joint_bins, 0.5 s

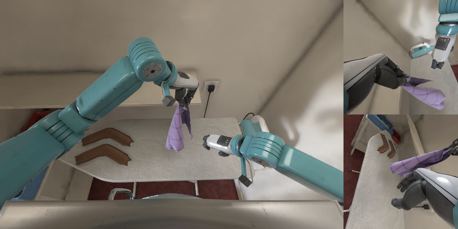R joints 8 50 -47 129 25 -58 4, 313 -165 1145, 16 -14 -98, 59 81 -2, 32, tips 15 23 124, 21 70 125, 4 70 126. L joints 49 11 -52 106 44 -86 13, 409 -42 1308, -1 0 -100, -56 83 1, 0, tips 15 -41 124, 21 -49 125, 6 -48 126. Torso joints 651. Base. Head 0 54. Camera 84 0 1698, 58 0 -81, 0 -100 0

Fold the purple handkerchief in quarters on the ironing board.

128 128 128 128 128 128 128 85 128 128 128 128 128 128 128 128 128 128 128 128 128 128 128 128 0 128 128 128 128 128 128 128 128 128 128 128 128 128 128 128
